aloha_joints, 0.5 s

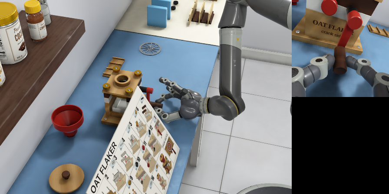R joints 30 81 30 127 24 -107 72, 611 43 44, 94 -2 -34, 8 -96 26, 16, tips 0 -21 175, 30 99 175, 0 17 177, -30 106 171. Torso joints 907. Base. Camera 236 1089 1098, 28 -68 -67, -93 -38 -1
[0.525, 1.416, 0.518, 2.224, 0.420, -1.861, 1.260, 0.10, 0.000, -0.021, 0.175, 0.030, 0.099, 0.175, 0.000, 0.017, 0.177, -0.030, 0.106, 0.171, 0.907, 0.000, 0.000, 0.000]

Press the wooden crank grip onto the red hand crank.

[0.517, 1.408, 0.520, 2.211, 0.420, -1.834, 1.253, 0.00, 0.000, 0.000, 0.165, 0.030, 0.099, 0.175, 0.000, -0.016, 0.159, -0.030, 0.109, 0.170, 0.907, 0.000, 0.000, 0.000]
